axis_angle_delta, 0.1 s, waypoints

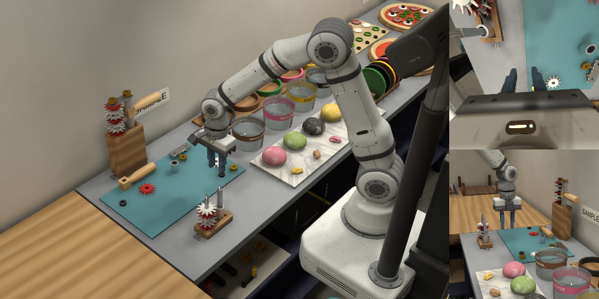R 486 182 115, -1 0 -100, 100 2 -1, 30. Base. Camera -379 1094 1190, 53 -58 -63, -74 -68 0

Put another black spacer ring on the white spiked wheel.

position: 2.6 -4.1 -3.0; rotation: -0.78 -0.62 0.02 0.6
base: 0.0 0.0 0.0
